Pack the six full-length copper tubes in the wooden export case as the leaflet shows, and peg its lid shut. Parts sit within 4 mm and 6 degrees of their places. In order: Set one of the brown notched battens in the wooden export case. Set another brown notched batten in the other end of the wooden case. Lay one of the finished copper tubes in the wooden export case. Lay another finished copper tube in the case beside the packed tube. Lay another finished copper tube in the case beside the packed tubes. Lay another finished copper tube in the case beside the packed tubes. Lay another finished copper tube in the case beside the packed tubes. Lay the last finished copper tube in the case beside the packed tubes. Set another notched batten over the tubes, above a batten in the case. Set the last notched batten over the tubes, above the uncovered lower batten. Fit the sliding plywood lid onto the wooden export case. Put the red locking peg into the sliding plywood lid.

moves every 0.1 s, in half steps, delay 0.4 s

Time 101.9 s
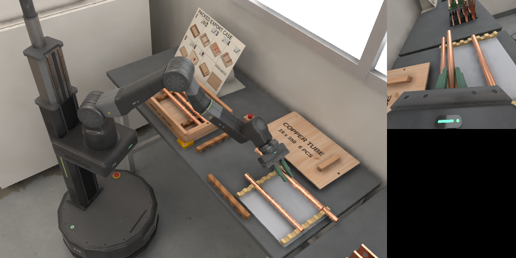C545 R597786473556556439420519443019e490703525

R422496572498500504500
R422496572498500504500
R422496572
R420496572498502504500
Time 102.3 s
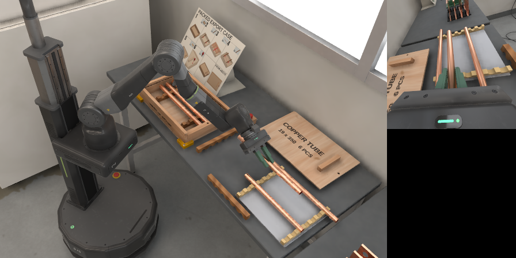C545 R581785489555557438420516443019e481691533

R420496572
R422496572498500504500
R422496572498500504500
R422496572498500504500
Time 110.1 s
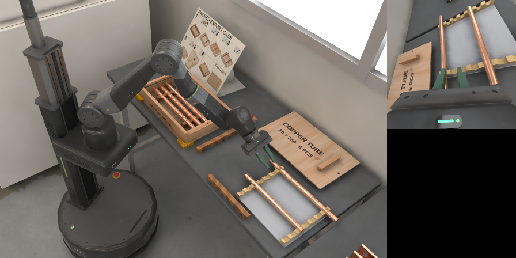C545 R587788487560568457422536448026e481691530

R548502456501498488500
R528502472501500492500
R513498489
hold
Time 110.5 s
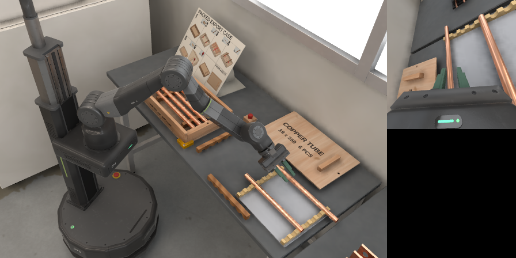C545 R603789472566564460426544449026e490703523

R500498500
hold
hold
hold
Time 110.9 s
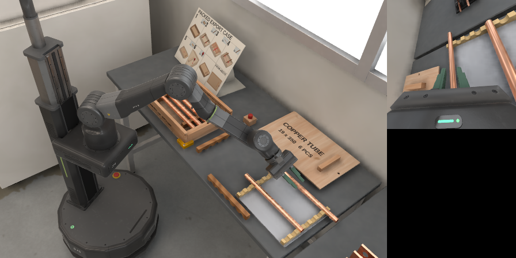C545 R609789467569561461429548449026e494710520

hold
R496498502
R494498503
hold
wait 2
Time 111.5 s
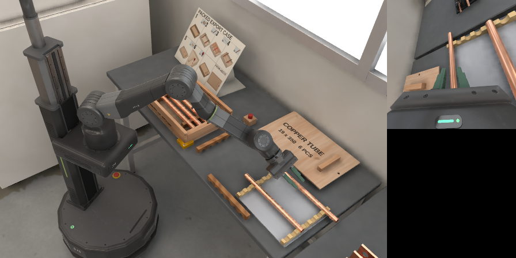C545 R609789467569561461429548449026e494710520

R506510499
R514524497
R518534499502500500500
R520530500
R516526499
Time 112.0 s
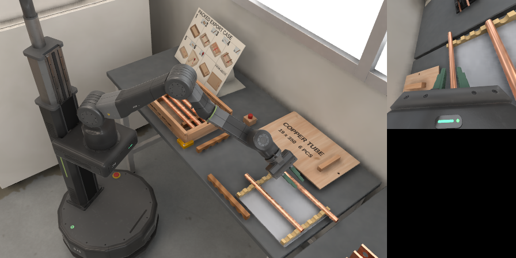C545 R609789467569561461429548449026e494710520

R512522501
R506510500
hold
hold
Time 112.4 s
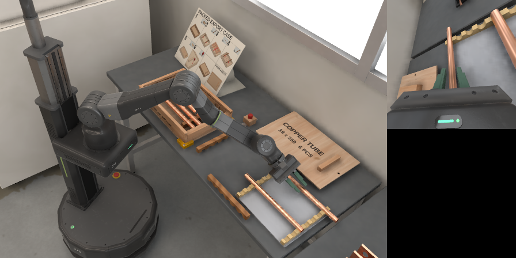C545 R613796467569561461429548449026e497716519

R498498500500500498475
hold
hold
hold
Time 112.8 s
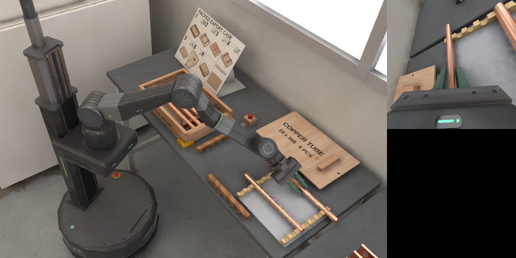C545 R615799467569561461429548449026e499720519

hold
hold
R498482502
R494464503
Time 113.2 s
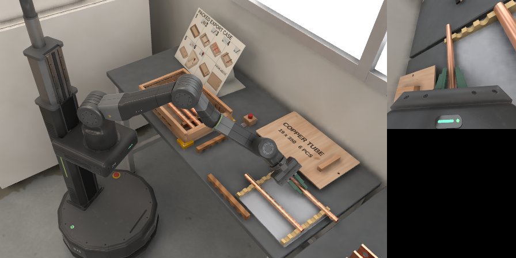C545 R615799467569561461429549450019e499720519

R477446516498500502500
R455440532496500506500
R436450551493500507500
R421470562493500509500
R414486565495500510500
R412494565495500510500
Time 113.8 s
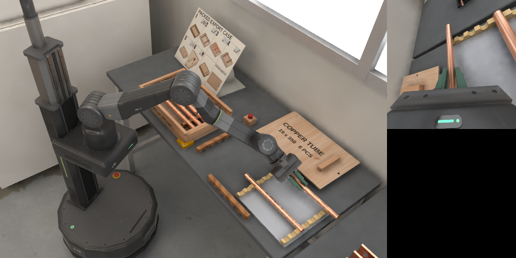C545 R613793468569561461429548449019e497715521

R412498567493500509500
R412498567493500511500
R412496567493500511500
R412496567493500511500
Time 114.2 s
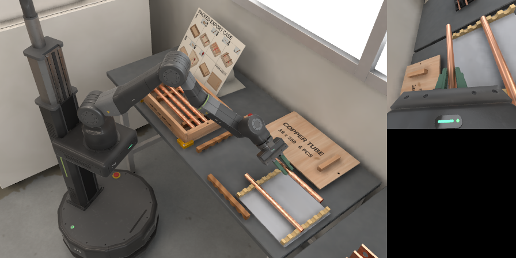C545 R598785480565563458426541447019e486698526

R410496567493500509500
R412496567493500509500
R412496565493500511500
R412498565493500511500
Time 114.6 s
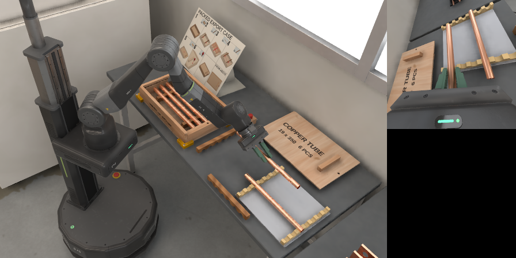C545 R580784495560566454423532445019e477686533

R412498567493500511500
R412496567493500511500
R412496567493500511500
R412496565493500511500
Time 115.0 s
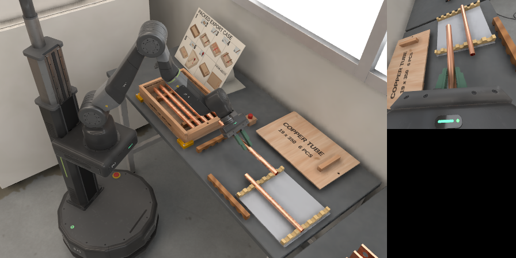C545 R561783510555567451421523443019e467677541

R412496565493502509500
R412496565493502509500
R414496567493500511500
R414496567493500511500
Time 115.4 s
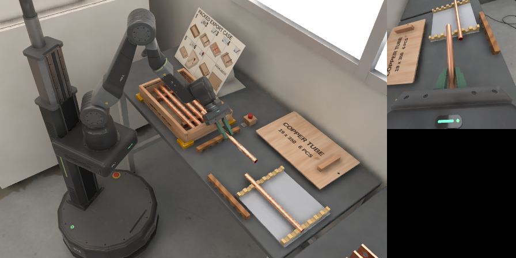C545 R542783524550569447420514442019e457671550

R412496565493500511500
R412496565493500511500
R412496567493502511500
R414496567493502511500
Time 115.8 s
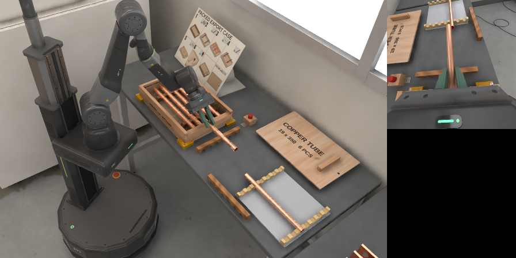C545 R524782539545569444419505441019e447667558

R414496565493500511500
R414496565493500511500
R419496562495500512500
R425496556495502512500
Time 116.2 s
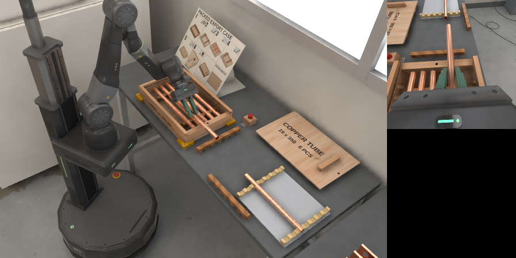C545 R505781553540569440419496442019e436665566

R444498542495502508500
R466500525498500506500
R485500511
R494500501
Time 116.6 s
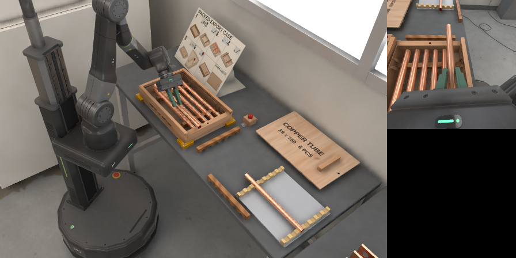C545 R488780568535569436420487442019e427664572

hold
hold
hold
hold
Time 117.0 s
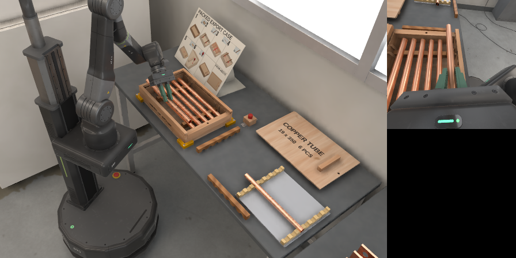C545 R479779574532569435420482442019e424664575

R500498498
R502498496
hold
R500500498
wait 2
R498516496500502498500
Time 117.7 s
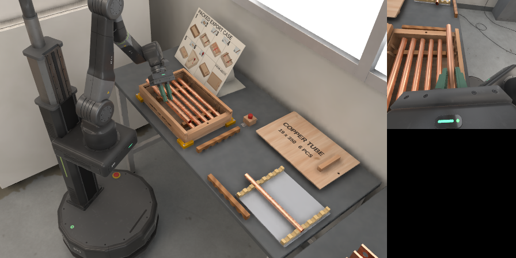C545 R479780574532569435420482442019e424664575

R498532496
R498540500
R496540504
R496544502500500500500
R498546498
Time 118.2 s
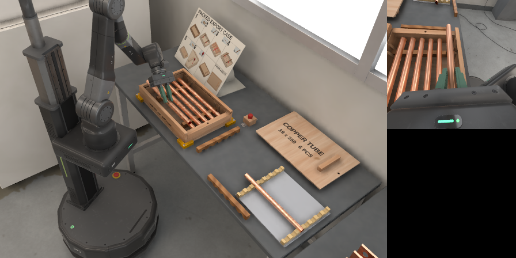C545 R479782574532568434420483443019e424665577

R500540496
R500528496502500500510
R500514498500500500506
hold
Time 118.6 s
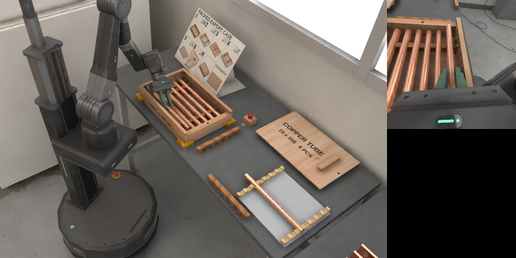C545 R479792574532568434420483443019e429669585

hold
hold
hold
hold
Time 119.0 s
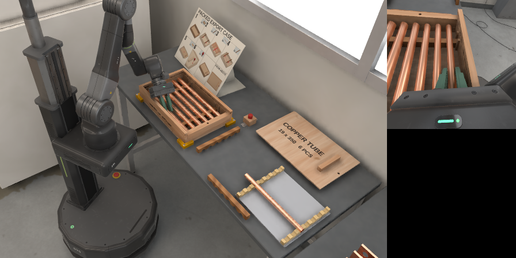C545 R479797574532568434420483443022e433673590

hold
R502484500
R504468500
R502448496
R501432492502500496509
R502434480503496488500
R504448470502490480500
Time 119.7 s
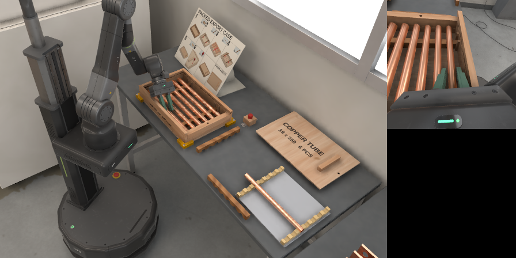C545 R479795574532568434419483443025e432672590

R506468474502484476500
R507484483502480474500
R504494478504484478500
R501498468505494484500
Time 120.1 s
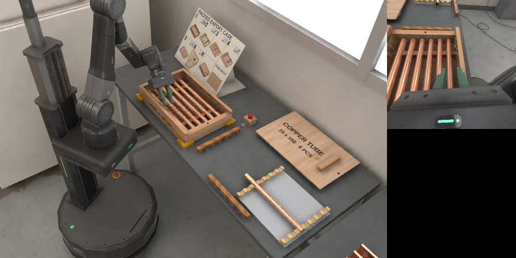C545 R480782572537567436420488441034e425665577

R497502468504508496500
R494504471501516508500
R494504479499516510500
R495504486500512506500
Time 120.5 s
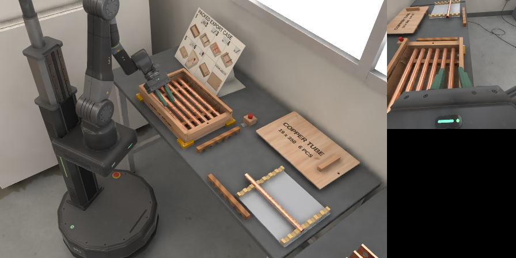C545 R481778567555561443427503432034e421662571

hold
hold
hold
B502499500
